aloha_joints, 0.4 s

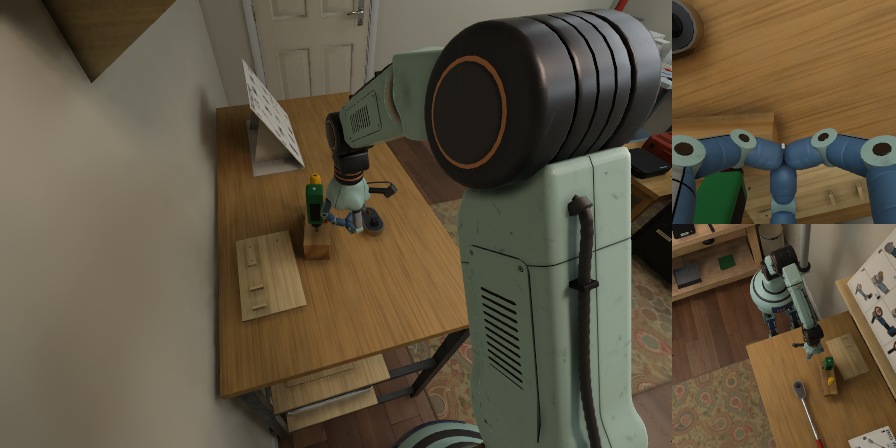R joints -4 24 99 -1 51 -126, 496 38 171, 1 0 -100, -66 75 0, 3, tips 0 -10 132, 8 4 132, -9 5 132. Torso joints 302. Base. Head -16 48. Camera 46 189 702, 64 -18 -74, -27 -96 0
[-0.076, 0.411, 1.725, -0.009, 0.896, -2.207, 0.02, 0.000, -0.010, 0.132, 0.008, 0.004, 0.132, -0.009, 0.005, 0.132, 0.302, 0.000, 0.000, 0.000, -0.271, 0.839]

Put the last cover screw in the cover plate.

[0.058, 0.598, 1.500, 0.001, 0.934, -2.347, 0.00, 0.000, -0.006, 0.129, 0.001, 0.001, 0.127, -0.003, 0.002, 0.128, 0.302, 0.000, 0.000, 0.000, -0.271, 0.838]
